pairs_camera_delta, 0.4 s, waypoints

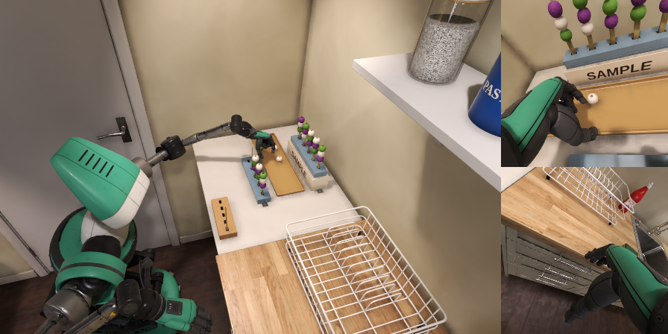R -175 425 863, 0 74 67, 100 -5 7, 96, tips 15 -12 123, 21 106 124, 4 106 125, -13 107 122, -28 104 102. L 81 -65 1488, 25 85 46, -82 44 -37, 32, tips 15 -14 124, 15 -78 126, 6 -44 74, -10 -40 64, -22 -40 57. Base. Camera 988, 0 -74 -67

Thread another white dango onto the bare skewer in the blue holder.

R: position x=+0 y=+0 z=+0 | L: position x=+50 y=-12 z=+21 rotation rx=+1.5 ry=-2.8 rz=-5.2 thumb thumb_x=+0 thumb_y=+0 thumb_z=+0 index index_x=+0 index_y=+0 index_z=+0 middle middle_x=+0 middle_y=+0 middle_z=+1 ring ring_x=+0 ring_y=+0 ring_z=+3 little little_x=+1 little_y=+0 little_z=+1 | base forward=+0 left=+0 turn_left=+0.0
